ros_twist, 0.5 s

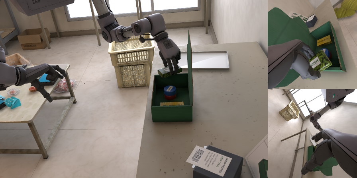R 399 -183 1014, 24 50 -83, -55 78 31, 96, tips 15 -13 123, 26 104 125, 5 106 125, -11 40 66, -27 37 60. L 510 303 917, 3 14 -99, -96 28 1, 51, tips 14 -5 124, 23 -71 125, 5 -71 125, -12 -42 56, -28 -39 51. Base. Camera 1285 -403 1512, -71 45 -54, 60 79 -13

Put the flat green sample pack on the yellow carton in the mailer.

right_twist: {linear: {x: 0.000, y: 0.000, z: 0.000}, angular: {x: 0.00, y: 0.00, z: 0.00}}
right_gripper: {position: 0.096}
right_thumb: {thumb_x: 0.000, thumb_y: 0.000, thumb_z: 0.000}
right_index: {index_x: 0.000, index_y: 0.000, index_z: 0.000}
right_middle: {middle_x: 0.000, middle_y: 0.000, middle_z: 0.000}
right_ring: {ring_x: 0.000, ring_y: 0.000, ring_z: 0.000}
right_little: {little_x: 0.000, little_y: 0.000, little_z: 0.000}
left_twist: {linear: {x: 0.158, y: -0.150, z: -0.001}, angular: {x: 0.00, y: 0.00, z: -0.71}}
left_gripper: {position: 0.036}
left_thumb: {thumb_x: -0.003, thumb_y: 0.001, thumb_z: 0.000}
left_index: {index_x: 0.000, index_y: 0.000, index_z: 0.000}
left_middle: {middle_x: 0.000, middle_y: 0.000, middle_z: 0.000}
left_ring: {ring_x: 0.000, ring_y: -0.003, ring_z: -0.001}
left_little: {little_x: -0.001, little_y: -0.003, little_z: -0.001}
cmd_vel: {linear: {x: 0.000, y: 0.000}, angular: {z: 0.000}}
